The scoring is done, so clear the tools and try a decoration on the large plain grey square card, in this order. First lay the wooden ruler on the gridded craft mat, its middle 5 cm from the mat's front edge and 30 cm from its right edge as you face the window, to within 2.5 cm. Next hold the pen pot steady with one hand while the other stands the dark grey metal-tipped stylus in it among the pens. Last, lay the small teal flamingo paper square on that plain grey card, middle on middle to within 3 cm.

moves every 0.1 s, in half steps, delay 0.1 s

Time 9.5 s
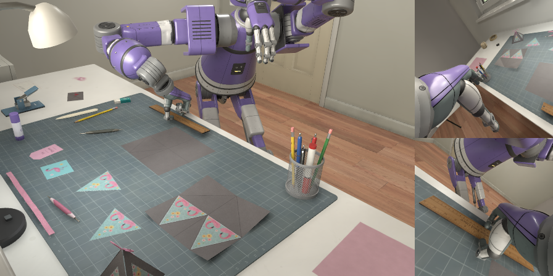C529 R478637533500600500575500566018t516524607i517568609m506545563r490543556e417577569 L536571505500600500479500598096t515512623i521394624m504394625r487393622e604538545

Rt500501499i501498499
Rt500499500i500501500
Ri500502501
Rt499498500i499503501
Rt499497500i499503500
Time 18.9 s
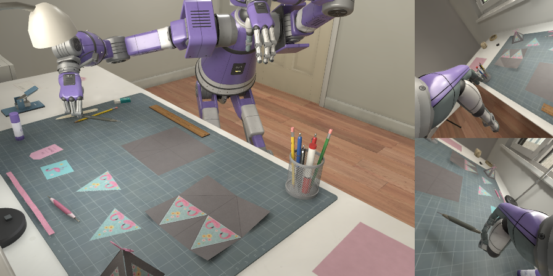C529 R404623505500600500523500403000t518539606i519551608m506544564r490542556e417595595 L536571505500600500479500598096t515512623i521394624m504394625r487393622e604538545

Re511536481
Re513538480
R502500498500498502500 L503502496500500502500
R509496495498496502500e507516493 L507508493497498506500
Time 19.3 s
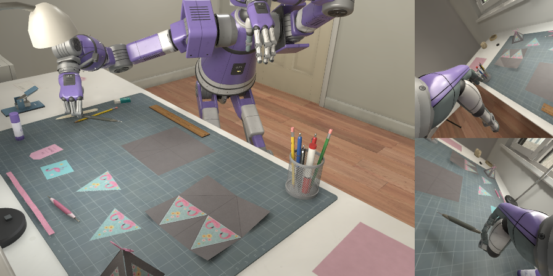C529 R404623505500600500523500403000t518539606i519551608m506544564r490542556e419603591 L536571505500600500479500598096t515512623i521394624m504394625r487393622e604539545

R523492493493494503500e506514501 L519518482494496511500
R536488489487492504500 L529530470492494517500
R549482483481488505500 L538542457488490525500
R564476477477482505500 L550554445485488534500
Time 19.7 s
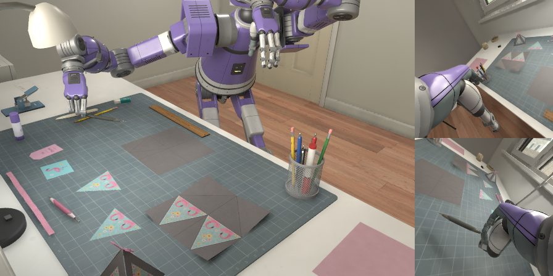C529 R409622503498600495528496404000t518539606i519551608m506544564r490542556e420606591 L540574501493600496476502597096t515512623i521394624m504394625r487393622e610543545

R573474472475480506500 L557562438484486538500
R577474473473480508500 L560566436482486540500
R577474473473480508500 L558566434482486540500e577584527
R577472473473478508500 L558566434482486540500e566582532
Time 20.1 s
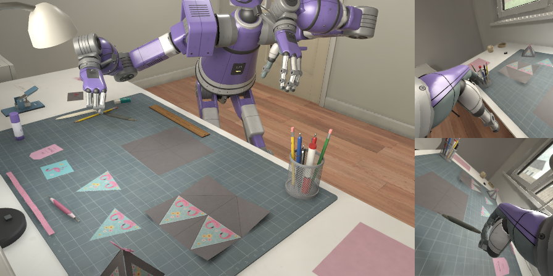C529 R424616497494597476541480411000t518539606i519551608m506544564r490542556e422611591 L550587488468593483466506594096t515512623i521394624m504394625r487393622e627559547

R575474472473478506500 L556566433480486540500e552584532
R575476472471480506500 L554566431480486540500e542586532
R575476472471480508500 L555568429482486540500e530584531
R575474472473478508500 L555568429482486540500e516586527
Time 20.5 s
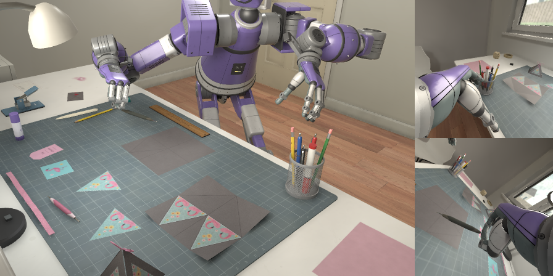C529 R438611491494591458554467422000t518539606i519551608m506544564r490542556e424614590 L560599474447579468456507590096t515512623i521394624m504394625r487393622e639577554

R573474472473478506500 L550564430480486540500e505582523
R575476470473478506500 L549564428480486540500
R575476470473480508500 L544558434483488536500
R575476470471480508500 L536552445488490531500
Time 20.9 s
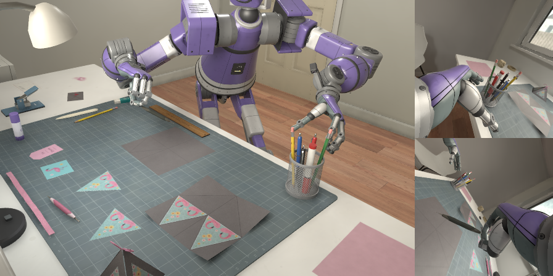C529 R457604483498578437569456443000t518539606i519551608m506544564r490542556e425615586 L572614457430552451445504583096t515512623i521394624m504394625r487393622e640595559

R575474472471478508500 L526536459491492521500
R573476472473478508500 L516520472492494513500
R573476470473480506500 L506510485495496507500
R573476470473480506500 L503506494499496504500
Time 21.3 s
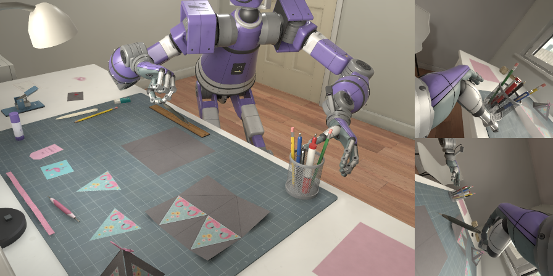C529 R472599477503565424578451462000t518539606i519551608m506544564r490542556e425614580 L578622448425537445441500581096t515512623i521394624m504394625r487393622e636606559

R573476470473478508500 L500500498
R573476470471478508500e507488451
R571476468471480508500e522508445
R573476468473480506500e531516440
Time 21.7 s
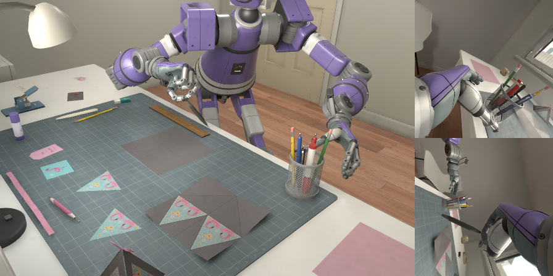C529 R490592469514546412586451488000t518539606i519551608m506544564r490542556e426610570 L579623447425534443439500579096t515512623i521394624m504394625r487393622e635607559

R575474468473478506500e537516437
R575476468473478508500e545518438
R571476468473478508500e553520439
R573476468473478508500e562524436
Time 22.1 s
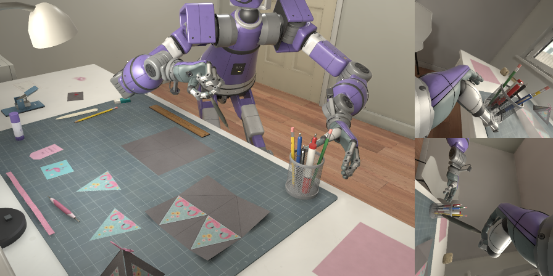C529 R506586462525529408589456511000t518539606i519551608m506544564r490542556e434614557 L579622447425534443439500579096t515512623i521394624m504394625r487393622e635607559

R573476468473478508500
R576476466471478508500
R571476468473480508500
R569476468473480508500
